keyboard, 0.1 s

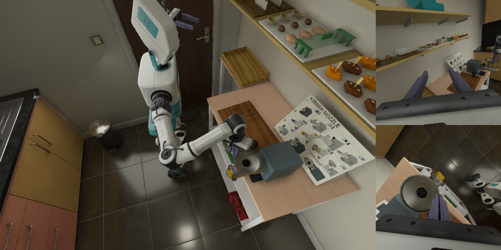R 158 842 389, 10 99 -4, -79 10 61, 2. L -15 552 1138, 89 17 -42, -43 6 -90, 69. Base. Camera 1075, -8 82 57, 100 10 0

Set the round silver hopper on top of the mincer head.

R> z11
